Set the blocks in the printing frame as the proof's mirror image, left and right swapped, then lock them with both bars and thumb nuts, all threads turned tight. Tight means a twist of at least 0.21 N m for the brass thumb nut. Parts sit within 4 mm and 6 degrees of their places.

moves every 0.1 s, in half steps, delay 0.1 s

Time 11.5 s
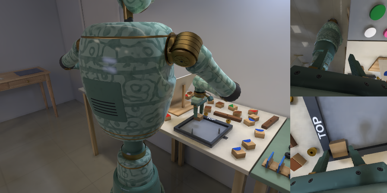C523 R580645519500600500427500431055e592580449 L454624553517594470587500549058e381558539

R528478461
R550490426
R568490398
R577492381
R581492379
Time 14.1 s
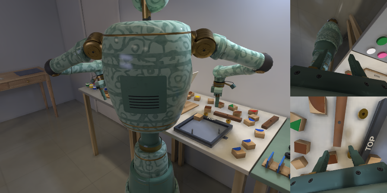C523 R613638542500600500465500407055e638555483 L435624547528594480557500582058e375558501

B510493529
B504496514
hold
hold
hold
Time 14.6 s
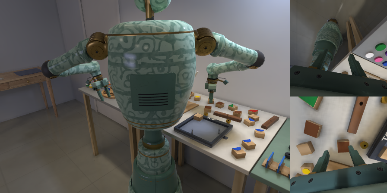C523 R610638553500600500471500404055e639555493 L432624545530594483551500586058e376558496

hold
hold
hold
R513500494500514500503
R531500490500530500500
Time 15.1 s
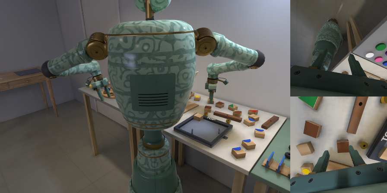C523 R610638553500600500470500405055e639555493 L432624545530594483551500586058e376558496

R556502483500552500500
R575504477500574500500
R587502473500584500500
R590502472500586500500
R590504472500588500500
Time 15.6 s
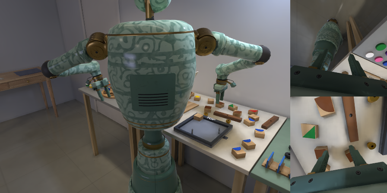C523 R626639548500600500426500433058e642548488 L432624545530594483551500586058e376558496

R590504472500588500500
R590504472499588498500
R590504472499588498500
R589504473502586499500
R588508471502586499500
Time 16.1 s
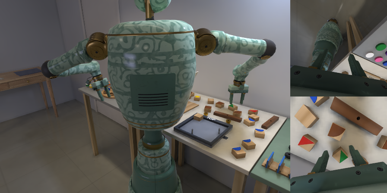C523 R653640540500600500402500520058e644540484 L432624545530594483551500586058e376558496

R586516472499584498500
R581522474499578498500
R560524481500558500500
R536522488500536500500
R515514495499516498500
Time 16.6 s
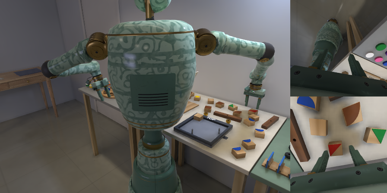C523 R673646534499600500436500577058e643547485 L432624545530594483551500586058e376558496

hold
hold
hold
R502518499500500500500
R503534501
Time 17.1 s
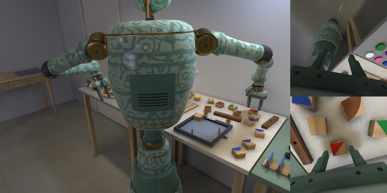C523 R675647534500600500440500580058e642548486 L432624545530594483551500586058e376558496

R501532502
R502518499502502499478
R501508497
R499502498500500500500
hold
